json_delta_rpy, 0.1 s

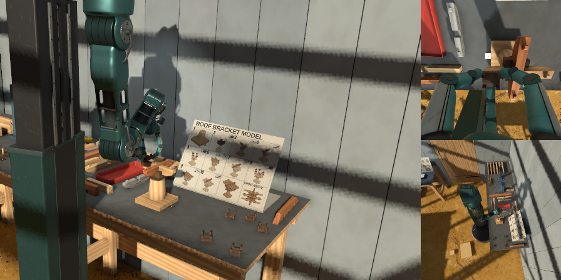R 67 331 179, 0 0 -100, 66 -75 0, 36, tips 0 -26 153, 24 14 153, -22 13 152. Base. Camera 591 -1051 696, -19 94 -29, 97 22 7

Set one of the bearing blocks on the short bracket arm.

{"arm": {"position": {"x": 0.1, "y": 0.1, "z": -1.3}, "grip": 0.14, "middle": {"middle_x": -1.6, "middle_y": 0.8, "middle_z": 0.9}}}
